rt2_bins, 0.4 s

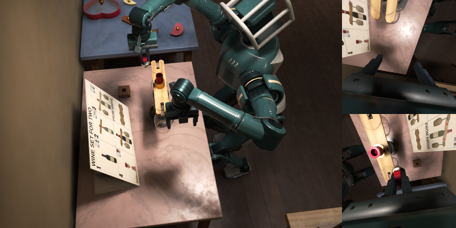R 479 -16 353, -1 -1 -100, 100 -8 -1, 14. L 391 290 299, -1 -1 -100, -100 9 1, 86. Base. Camera 537 874 1291, -10 -54 -84, -98 20 -1

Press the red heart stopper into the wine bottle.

0 97 164 151 128 128 128 254 128 128 128 128 128 128 55 128 128 128
